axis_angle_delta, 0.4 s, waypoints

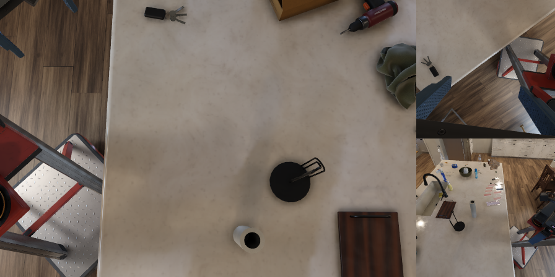R 35 474 561, 0 0 -100, 0 -100 0, 128. Camera 529 446 1263, -15 14 -98, 70 71 0

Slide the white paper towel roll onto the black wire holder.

position: 2.5 0.1 -1.1; rotation: -0.25 -0.96 -0.13 4.1
